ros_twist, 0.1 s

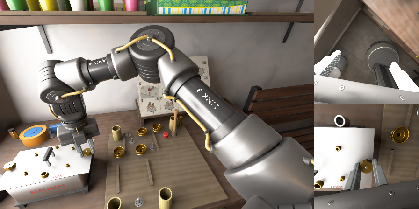R 555 -44 129, 0 0 -100, -11 -99 0, 26. L 361 396 281, 0 0 -100, 10 -99 0, 110. Base. Head -34 32. Camera 124 -50 542, 70 -48 -52, -56 -83 0

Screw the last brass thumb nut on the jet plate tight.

right_twist: {linear: {x: 0.000, y: 0.000, z: 0.000}, angular: {x: 0.00, y: 0.00, z: -1.85}}
right_gripper: {position: 0.000}
left_twist: {linear: {x: 0.000, y: 0.000, z: 0.000}, angular: {x: 0.00, y: 0.00, z: 0.00}}
left_gripper: {position: 0.110}
cmd_vel: {linear: {x: 0.000, y: 0.000}, angular: {z: 0.00}}
head: {pan: 0.00, tilt: 0.00}
